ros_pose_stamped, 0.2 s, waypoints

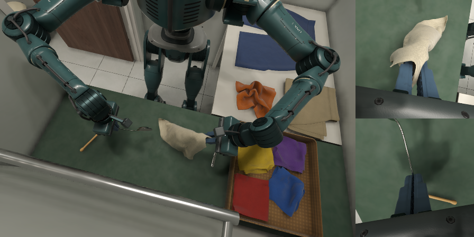R 483 -156 914, 1 0 -100, 100 5 1, 2. L 483 184 979, -3 -57 -82, -100 4 0, 8. Base. Camera 638 89 1530, -36 -2 -93, -17 99 5
right_pose: {position: {x: 0.4826, y: -0.1558, z: 0.9138}, orientation: {x: 0.691, y: 0.723, z: 0.004, w: 0.005}}
right_gripper: {position: 0.0015}
left_pose: {position: {x: 0.4833, y: 0.1839, z: 0.9795}, orientation: {x: 0.661, y: -0.688, z: 0.205, w: 0.216}}
left_gripper: {position: 0.0083}
base: {forward: 0.0000, left: 0.0000, turn_left: 0.000}

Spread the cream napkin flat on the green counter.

right_pose: {position: {x: 0.4797, y: -0.1567, z: 0.9133}, orientation: {x: 0.706, y: 0.708, z: 0.002, w: 0.006}}
right_gripper: {position: 0.0000}
left_pose: {position: {x: 0.4831, y: 0.1819, z: 0.9839}, orientation: {x: 0.661, y: -0.688, z: 0.207, w: 0.217}}
left_gripper: {position: 0.0052}
base: {forward: 0.0000, left: -0.0001, turn_left: 0.000}
